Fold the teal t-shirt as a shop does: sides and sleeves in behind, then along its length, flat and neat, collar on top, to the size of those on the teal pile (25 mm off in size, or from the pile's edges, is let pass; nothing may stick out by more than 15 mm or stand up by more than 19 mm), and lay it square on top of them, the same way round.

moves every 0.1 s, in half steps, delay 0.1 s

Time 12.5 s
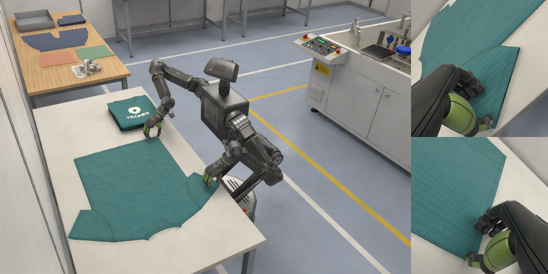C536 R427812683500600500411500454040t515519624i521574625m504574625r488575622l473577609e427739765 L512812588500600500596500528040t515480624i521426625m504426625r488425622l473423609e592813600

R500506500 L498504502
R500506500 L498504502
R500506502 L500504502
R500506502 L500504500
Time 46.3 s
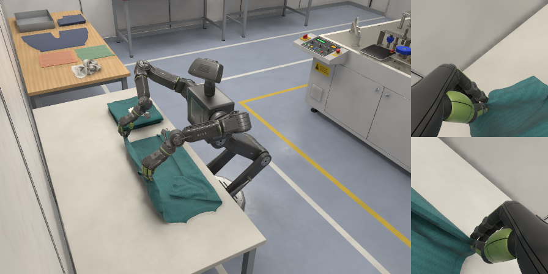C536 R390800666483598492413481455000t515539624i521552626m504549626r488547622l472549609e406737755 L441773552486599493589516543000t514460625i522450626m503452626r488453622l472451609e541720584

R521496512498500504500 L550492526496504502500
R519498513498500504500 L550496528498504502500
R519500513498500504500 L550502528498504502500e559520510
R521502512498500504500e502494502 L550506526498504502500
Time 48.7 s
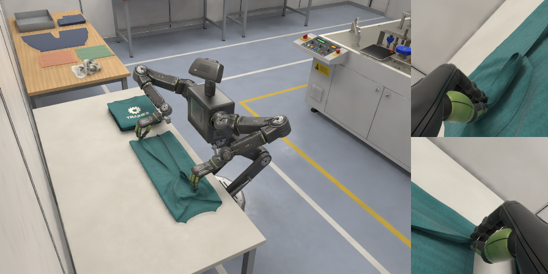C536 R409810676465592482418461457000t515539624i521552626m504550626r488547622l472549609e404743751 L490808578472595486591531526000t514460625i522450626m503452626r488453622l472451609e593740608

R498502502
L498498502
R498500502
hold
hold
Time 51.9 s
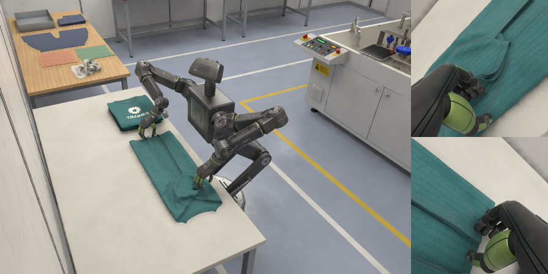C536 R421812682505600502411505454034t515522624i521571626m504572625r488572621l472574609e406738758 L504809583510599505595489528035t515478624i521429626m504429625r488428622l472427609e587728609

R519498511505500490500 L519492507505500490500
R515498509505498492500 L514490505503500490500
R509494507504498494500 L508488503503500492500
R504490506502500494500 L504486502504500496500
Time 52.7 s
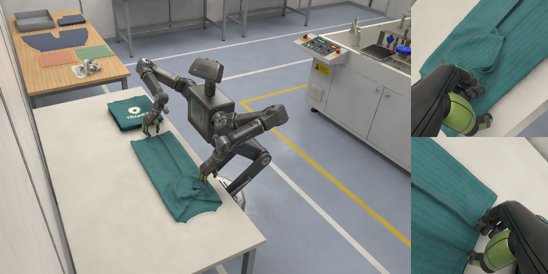C536 R427807685516598508413518454034t515522624i521571626m504572625r488572621l472574609e408735760 L510803584520597511594477527035t515478624i521429626m504429625r488428622l472427609e588727612

R500456502e515476511 L502462500502500498500e510510505
R500456502e515476511 L502462498e514522499
R500474502500500498500e509486507 L500476500e510518497
hold
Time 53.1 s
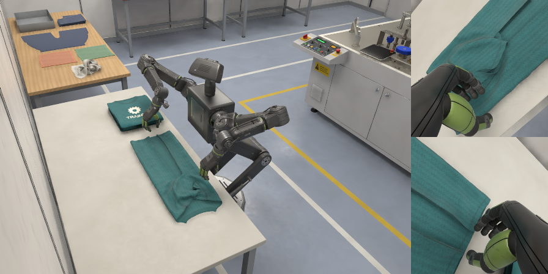C536 R428798686517598509413519455034t515522624i521571626m504572625r488572621l472574609e411731763 L510795584521597512593476527035t515478624i521429626m504429625r488428622l472427609e590729613

hold
hold
L498498500
hold
L494500498t500510500i500490500m500490500r500490500l500489500
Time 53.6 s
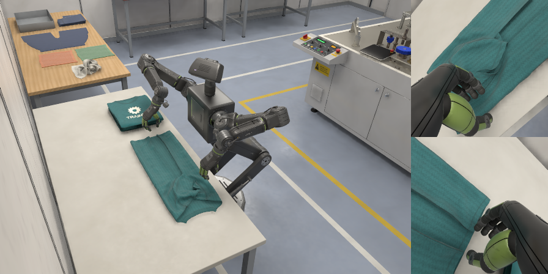C536 R428798686517598508413519455034t515522624i521571626m504572625r488572621l472574609e411730763 L510795584521597512593476527035t515478624i521429626m504429625r488428622l472427609e591730613

L486502497498500502500
L475504494496500506500m500492500
L465506491495500508500
R498498500 L459506489493500511500
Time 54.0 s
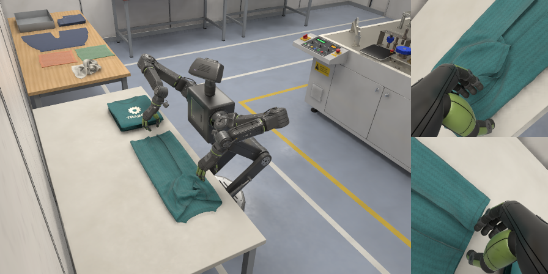C536 R428798686517598508413519455034t515522624i521571626m504572625r488572621l472574609e411730763 L507796582518598510594479527054t515487624i521419626m504419625r487418622l472416610e590730611

L457508489493500513500
L459512491493502515500
L463516491491500515500
L465520491491500515500
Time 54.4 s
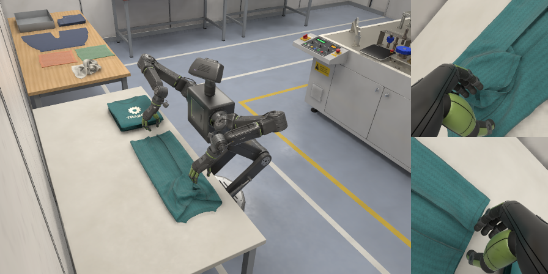C536 R427798686517598508413519455034t515522624i521571626m504572625r488572621l472574609e411730763 L497799580509600505596490527054t515488624i521419626m504418625r487418621l472416610e587732605

R498500502 L469526490493500513500
L477532492497500508500
L488538495496500504500
L494538498
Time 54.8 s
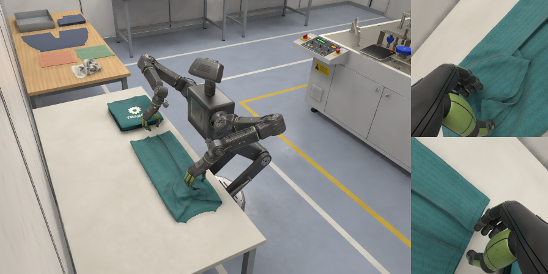C536 R427798686517598508413519455034t515522624i521571626m504572625r488572621l472574609e411730763 L492805577501600501596499528054t515488624i521419626m504418625r487418621l472416610e584733601

L498528502
L500516502
hold
hold
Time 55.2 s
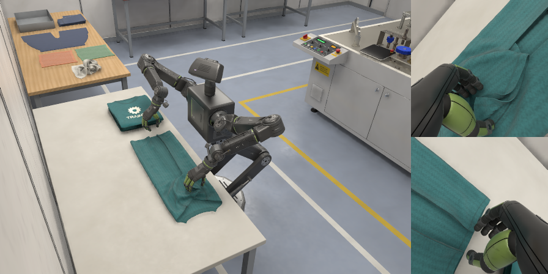C536 R427798686517598509413519455034t515522624i521571626m504572625r488572621l472574609e411730763 L492811577501600500596499527054t515488624i521419626m504418625r487418621l472416610e582733599

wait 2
L500502502500500502500t500494500i500505500m500505500r500505500l500504500
L502504502
L502502502i500505500m500505500r500505500l500504500
L502500504t500496500i500506500m500505500r500505500l500504500
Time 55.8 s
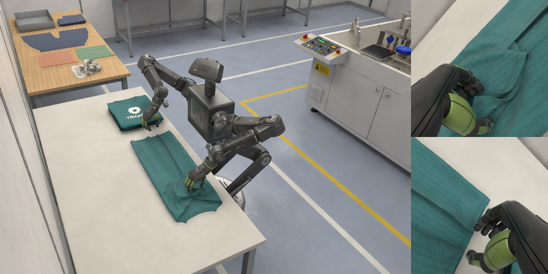C536 R427798686517598508413519455034t515522624i521571626m504572625r488572621l472574609e411730763 L492812577500600500596500527045t515483624i521423626m504423625r488422622l472420610e583733599

L504500504t500496500i500506500m500505500r500505500
L504498504i500506500m500505500r500505500l500504500
L502498504t500496500i500506500m500505500r500505500l500504500
L502498504t500496500i500506500m500505500r500505500l500504500
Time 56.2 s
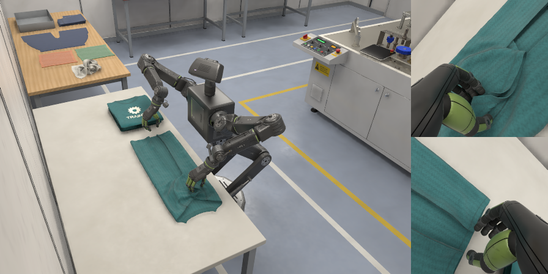C536 R427798686517598508413519455034t515522624i521571626m504572625r488572621l472574609e411730763 L493812578500600500596500527035t515479624i521430626m504429625r488428622l472424610e583733600

L504498502t500496500i500506500m500505500r500505500l500504500
L504498502502500498500t500496500i500506500m500505500r500505500l500505500
L504498502t500496500i500506500m500505500r500505500l500505500
L502498504t500496500i500506500m500506500r500505500l501506500
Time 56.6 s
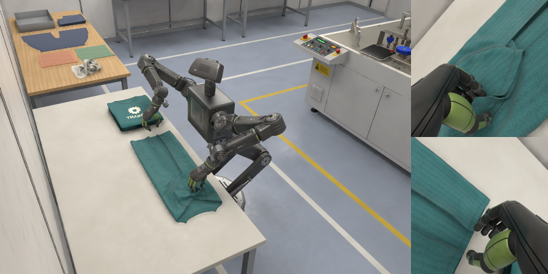C536 R427798686517598508413519455034t515522624i521571626m504572625r488572621l472574609e411730763 L494812578500600501596499527023t515474624i521438626m504435626r488435622l472430610e584732601

L504498504500500498500t500496500i500506500m500506500r500505500l501506500
L504498504t500495500i500507500m500506500r500505500l500506500
L504498502t500495500i500507500m500506500r500505500l500506500
L504500502502500498500t500495500i500507499m500506500r500505500l500506500
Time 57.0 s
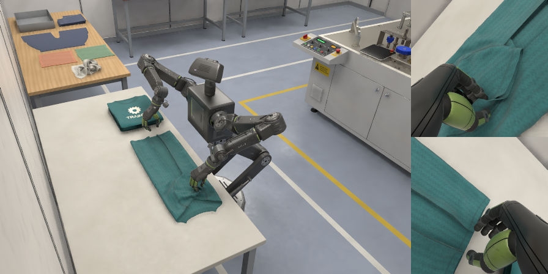C536 R427798686517598508413519455034t515522624i521571626m504572625r488572621l472574609e411730763 L495812579501600501596499527010t515469624i521445626m504443626r488441622l472437610e584732601

L504498502t500495500i500507498m500506500r500505500l500506500
L504498504t500495500m500506499r500505500l500506500
L504498504500500498500t500495500m500506499r500505500l500506500
L504498502t500493499r500506500l500506499
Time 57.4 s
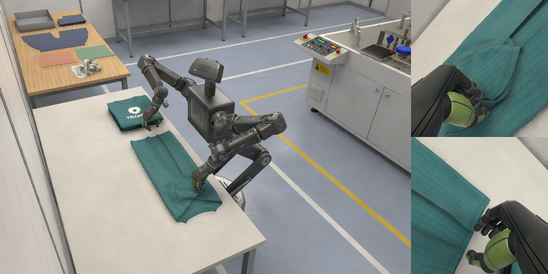C536 R427798686517598508413519455034t515522624i521571626m504572625r488572621l472574609e411730763 L497812579502600502596498528000t515465625i521451625m504450625r487447622l472445610e585732602

L502498502500500498500t500492499m500503500r500505500l500505499
Lt500495499i499501500m500501500
Lt501481493i498509496m501505497
Lt504466484i498518491m501510494
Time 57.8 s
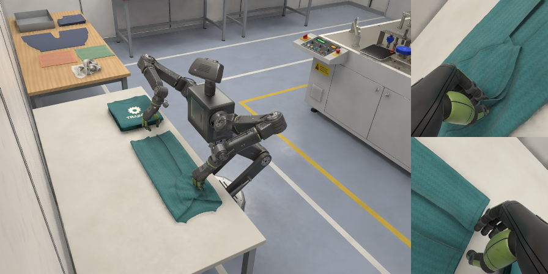C536 R427798686517598508413519455034t515522624i521571626m504572625r488572621l472574609e411730763 L497812579503600502596497528000t515463625i521450626m504451626r487452622l472451609e585732603

Lt506457475i497524487m501513492
hold
Lm502513493
hold
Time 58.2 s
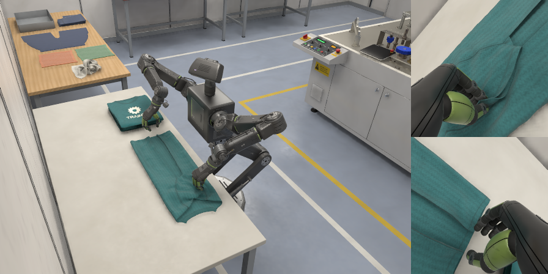C536 R427798686517598508413519455034t515522624i521571626m504572625r488572621l472574609e411730763 L497812579503600502596497527000t516461624i522450625m504451626r487453622l472451609e585732603

L500498502i496524488
L502498506502498498500
L505496508t505459476
L505496510t505458476i496524487
L507496510
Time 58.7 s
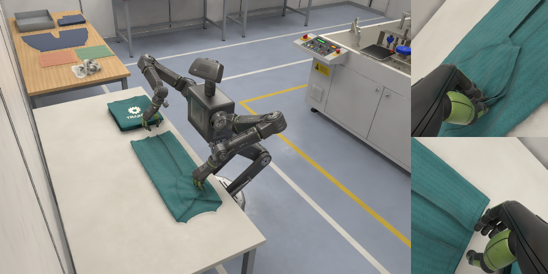C536 R427798686517598508413519455034t515522624i521571626m504572625r488572621l472574609e411730763 L498812580504600502596495528000t516461625i522451625m505452626r487453622l472451609e585731603

L507496508
L505496508
L505496510
hold
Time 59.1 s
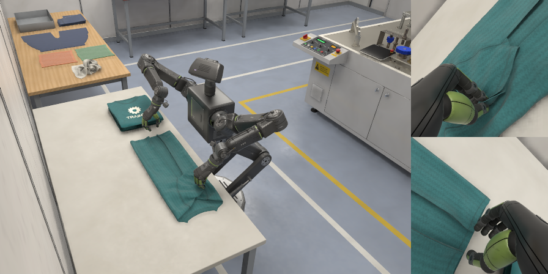C536 R427798686517598508413519455034t515522624i521571626m504572625r488572621l472574609e411730763 L499811582504600502596496528000t516461625i522450626m505451626r487453622l472451609e586730606

hold
hold
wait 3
L498496502500502498500t505461478i496523488m500512493r500499500l500499501
L498496500502502498500t502477489i498507497m499501497r499491501l497492502
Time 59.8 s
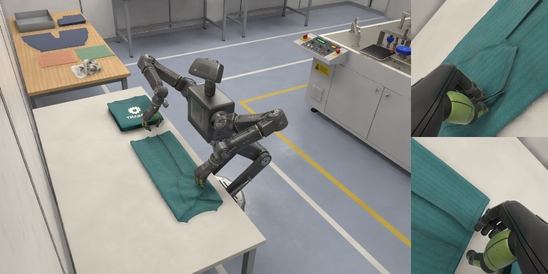C536 R427798686517598508413519455034t515522624i521571626m504572625r488572621l472574609e411730763 L500811582504600502596496528000t516461625i522450626m505451626r487453622l472451609e587730606

L498496500502500498500t500503498i499489500m499488500r499483501l499485501
Lt499517500i500481501m499479500r499476501l500478500
L500496502500500496500t500521501i500480500m500480500r501484500l502484499
L502496502502500496500t500516501i500486499r501492499
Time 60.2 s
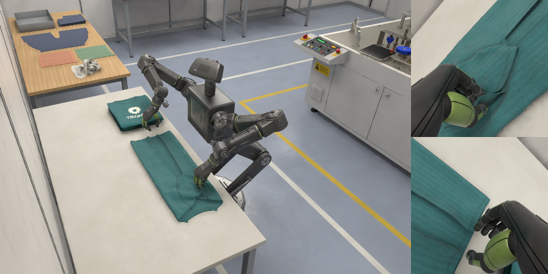C536 R427798686517598508413519455034t515522624i521571626m504572625r488572621l472574609e411730763 L500811582505600503596494528008t515463623i521441626m504440626r486436623l470436610e587730606

L506496504502500496500t500505500i500495499m500496499l501497499
L510496505502500496500
L513494507504500494500i500501500
L513494507504500494500
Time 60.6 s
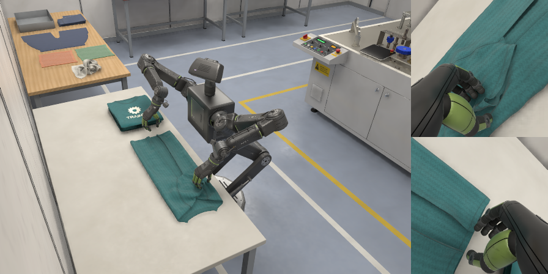C536 R427798686517598508413519455034t515522624i521571626m504572625r488572621l472574609e411730763 L502810583508600504596491528035t515478624i521428625m504428625r487428622l472427609e587730607

L512494505502500494500
L515496507504500494500
L515496507504500494500
L517494507504500494500
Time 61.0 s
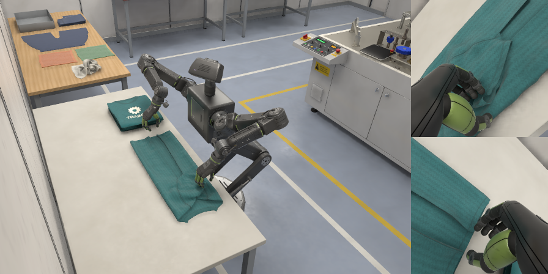C536 R427798686517598508413519455034t515522624i521571626m504572625r488572621l472574609e411730763 L505809584513599507595486527034t515478624i521429625m504429625r487428622l472427609e588729609

L517494507504500494500
L514494505504500494500
L510494503504500494500
L506492504502500494500
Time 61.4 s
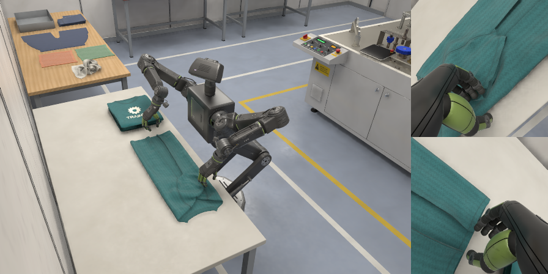C536 R428798686517598508413519455034t515522624i521571626m504572625r488572621l472574609e411730763 L509808586517598510594481527034t515478624i521429625m504429625r487428622l472427609e589729611

L502488502502502496500
L498482502
L496476502502502498500
L498470500
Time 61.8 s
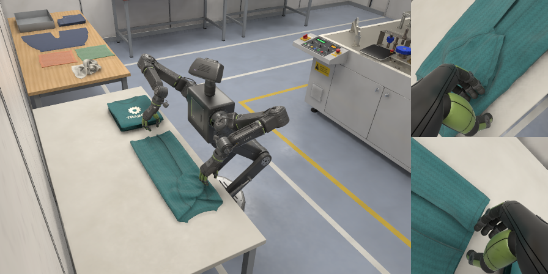C536 R427798686517598508413519455034t515522624i521571626m504572625r488572621l472574609e411730763 L510806586520597511594478526034t515478624i521429625m504429625r487428622l472427609e589729611

L496464500502504498500
L496460500502504498500
L494456502502504498500e498496504
L494456500502504500500e498494504
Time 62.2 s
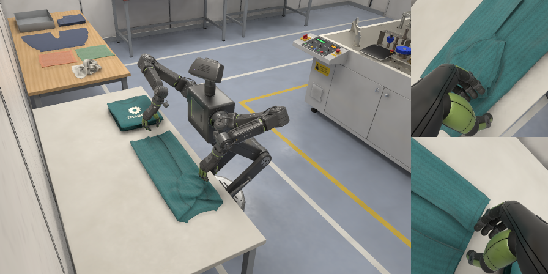C536 R428798686517598508413519455034t515522624i521571626m504572625r488572621l472574609e411730763 L510799586522597512594476523034t515478624i521429625m504429625r487428622l472427609e590729612

L496472502
hold
L498498500
hold
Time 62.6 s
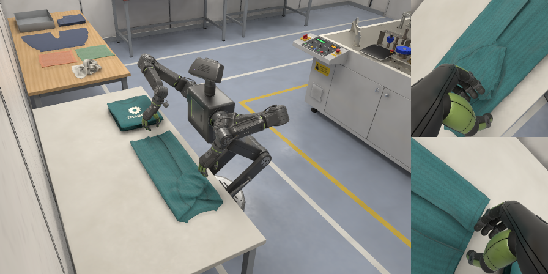C536 R427798686517598508413519455034t515522624i521571626m504572625r488572621l472574609e411730763 L509793586522597512595476521034t515478624i521429625m504429625r487428622l472427609e590728613

hold
R498492500e500492498 L498492502e500494500
R498478500e500478498 L498478502e500480500
R498464502e500464498 L498464500e500466500
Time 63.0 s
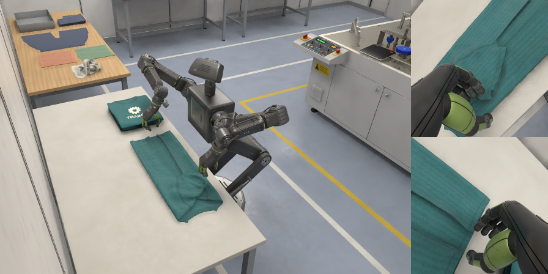C536 R428797686517598509413519455034t515522624i521571626m504572625r488572621l472574609e411730763 L509792586522597512595476521034t515478624i521429625m504429625r487428622l472427609e590728613

R498454502e500456500 L498452500e500458500
R498444500e502452502 L498444502e500456502
R498448500e502454500 L498448502e500456502
R498456502e500458500 L498456500e500458500
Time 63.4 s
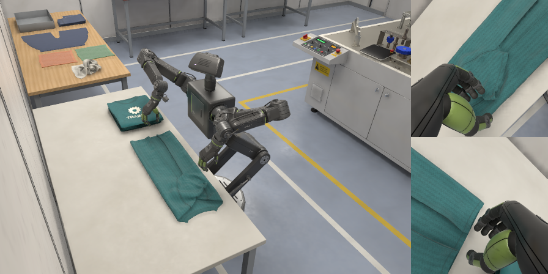C536 R428787686517598509413519455034t515522624i521571626m504572625r488572621l472574609e412720764 L509782586522597512595476521034t515478624i521429625m504429625r487428622l472427609e590719613

R498458502e500458500 L498458500e500458500
R498458500e500458498 L498456500e500458500
R498458500e500458498 L498456502e500458500
R498460502e500458498 L498458502e500458500
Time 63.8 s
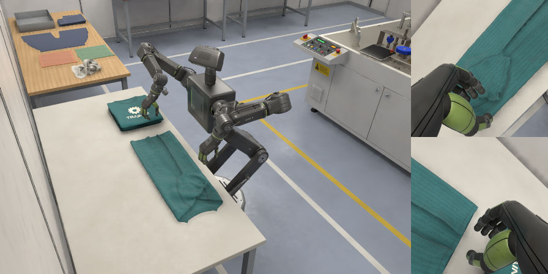C536 R427778686517598509413519455034t515522624i521571626m504572625r488572621l472574609e412711764 L509772586522597512595476521034t515478624i521429625m504429625r487428622l472427609e590710613

R498460502e500460498 L498460502e500458500
R498464502e498462496 L498464502e500458498
R498478502e496470496 L500476502e498466498
hold
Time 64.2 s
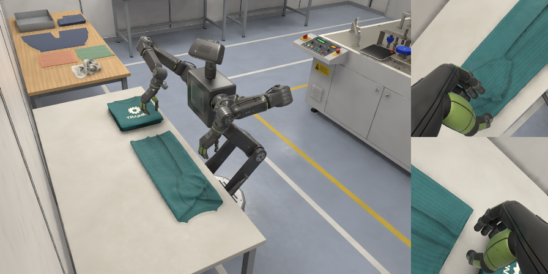C536 R427769686517598509413519455034t515522624i521571626m504572625r488572621l472574609e411702764 L509764586522597512595476522034t515478624i521429625m504429625r487428622l472427609e590700613

hold
hold
hold
L498496500
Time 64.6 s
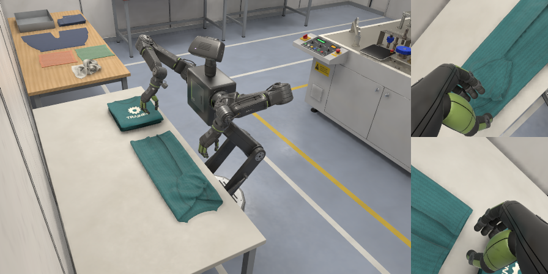C536 R427768686517598509413519455034t515522624i521571626m504572625r488572621l472574609e411700763 L509763586522597512595475521034t515478624i521429625m504429625r487428622l472427609e590698613

B498500500
B489501500
B474502501
B462502501
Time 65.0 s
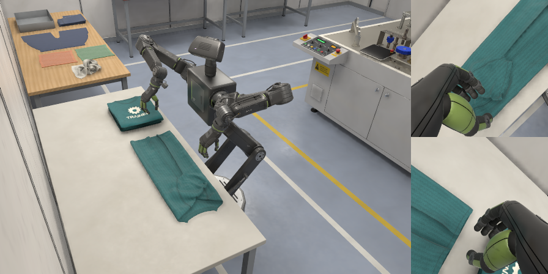C536 R428769686518598509413520455034t515522624i521571626m504572625r488572621l472574609e413700764 L510763586523597512594475521034t515478624i521429625m504429625r487428622l472427609e591698613

R515492507500500502500 B456502501
B459503501
B469502501
B484501500
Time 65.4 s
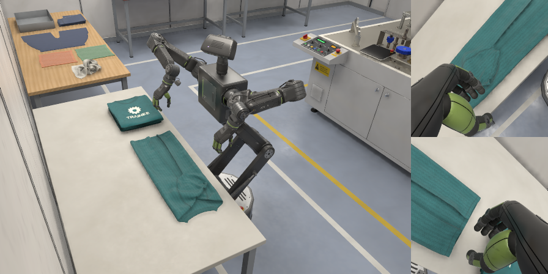C536 R447767694517598509413519454034t515522624i521571626m504572625r488572621l472574609e429700771 L529762594522597512595476522034t515478624i521429625m504429625r487428622l472427609e608698621

hold
hold
hold
hold
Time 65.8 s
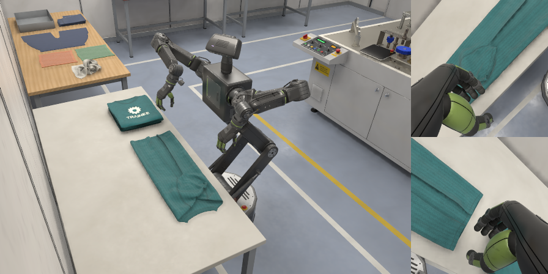C536 R448769694518598509413520454034t515522624i521571626m504572625r488572621l472574609e432701772 L530763595522597512594475522034t515478624i521429625m504429625r487428622l472427609e610698621

hold
hold
hold
hold
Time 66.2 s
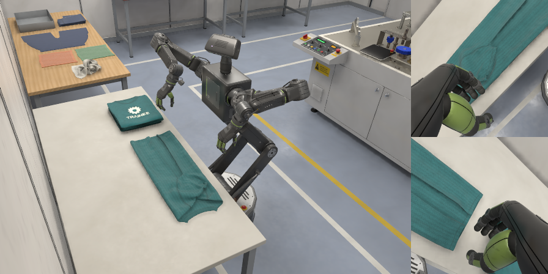C536 R449768695517598509413519454034t515522624i521571626m504572625r488572621l472574609e432700772 L531763595522597512595476522034t515478624i521429625m504429625r487428622l472427609e611698622

hold
hold
R498498500498504498500
R498498496496510496500
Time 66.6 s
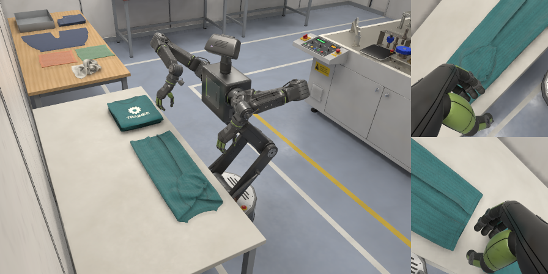C536 R449768695517598509413520454034t515522624i521571626m504572625r488572621l472574609e432700772 L531763595522597512594476522034t515478624i521429625m504429625r487428622l472427609e611698622

R495498492493516492500
R495498488491520491500
R493498484489526489500
R491498481487532485500
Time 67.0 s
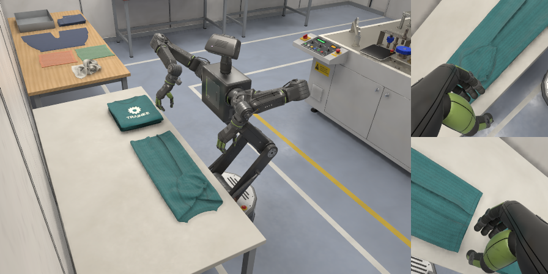C536 R448768693523597502410522463034t515522624i521571626m504572625r488572621l472574609e432701772 L531763595522597512594476522034t515478624i521429625m504429625r487428622l472427609e611698622

R486498477485540481500
R484498477484544479500
R482498473482550479500
R480498471482554477500
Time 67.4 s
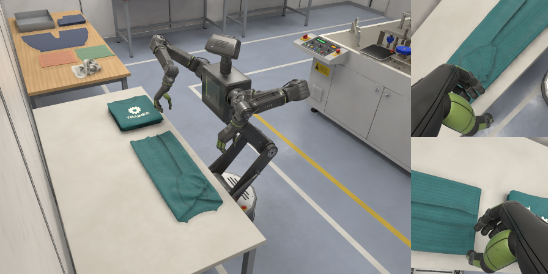C536 R446767687533593484406532488034t515522624i521571626m504572625r488572621l472574609e430703770 L531763595522597512594476522034t515478624i521429625m504429625r487428622l472427609e611698622

R476496472482560473500
R472496472480564471500e489524493
R468498472482568469500e487526493
R464502475483572467500e489524491
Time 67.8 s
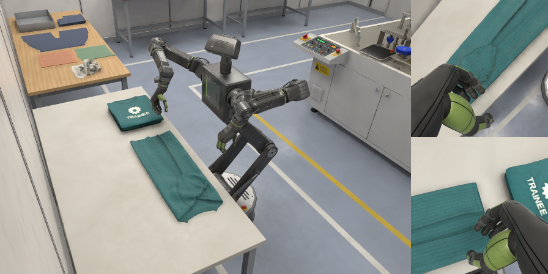C536 R442767679537582456417550523034t515522624i521571626m504572625r488572621l472574609e428707769 L531763595522597512594476522034t515478624i521429625m504429625r487428622l472427609e611698622

R460502475483576467500e489524491
R458504477483580465500e490526495
R456506481485584463500e491524493
R455510485489584461500e491526491
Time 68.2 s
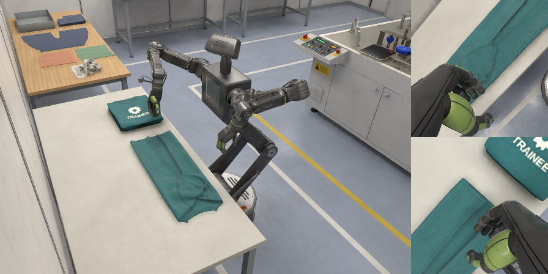C536 R433767671522567429456572554034t515522624i521571626m504572625r488572621l472574609e426712767 L531763595522597512594476522034t515478624i521429625m504429625r487428622l472427609e611698622

R453514488491586461500e489530491
R453516492491586459500
R456520497493586458500
R458522501497586458500e494526494
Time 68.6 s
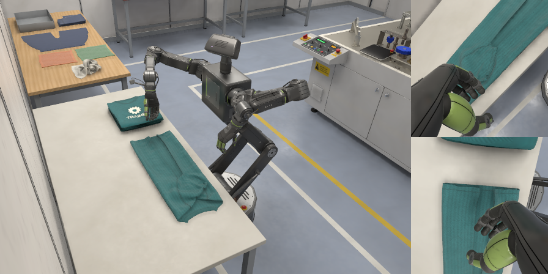C536 R422770668490560421518580558034t515522624i521571626m504572625r488572621l472574609e424718765 L531763595522597512594476522034t515478624i521429625m504429625r487428622l472427609e611698622

R462524503499586456500e493530492
R466526505499584456500e494532494
R470526506501582458500e496526498
R475526508503580458500e496526494
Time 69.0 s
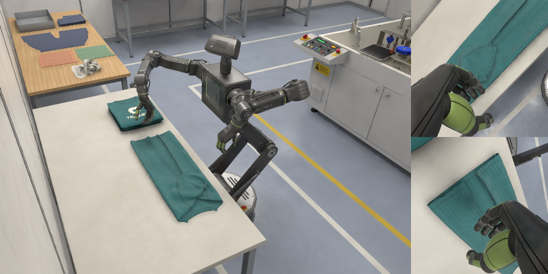C536 R412776668463568436572564527034t515522624i521571626m504572625r488572621l472574609e422724763 L531763595522597512594476522034t515478624i521429625m504429625r487428622l472427609e611698622

R477528510505576458500e496530494
R481526509505574458500e498524498
R483526509505570458500e498524498
R486524507505566460500e498524498
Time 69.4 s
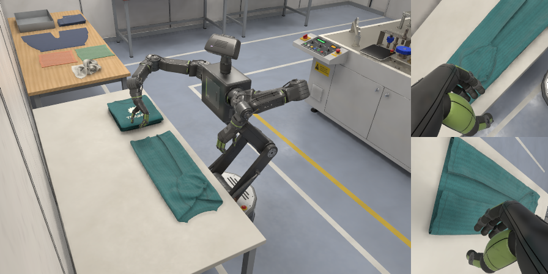C536 R407782670458583464591537479034t515522624i521571626m504572625r488572621l472574609e422730762 L531763595522597512594476522034t515478624i521429625m504429625r487428622l472427609e611699622

R488520505507560463500e498524494
R490520505507556465500
R490518505506550467500
R492516505506546469500
